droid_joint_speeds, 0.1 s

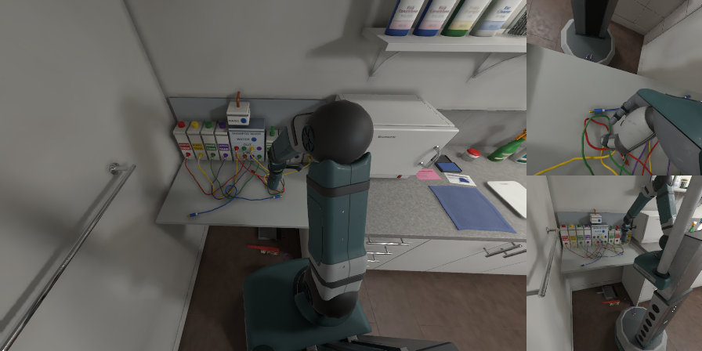R joints -4 22 120 27 -132, 523 -3 1011, 57 -41 -71, -45 56 -69, 12, tips 15 27 125, 16 66 126, 6 44 75. Torso joints 712. Base. Head -10 49. Camera 16 160 1661, 64 -11 -76, -17 -99 0

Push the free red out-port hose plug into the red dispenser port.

[0.15, 0.08, -0.07, 0.00, 0.00, 0.87, 0.000, 0.000, 0.000, 0.000, 0.000, 0.000, 0.000, 0.000, 0.000, 0.000, 0.000, 0.000, 0.00, 0.00, 0.00]
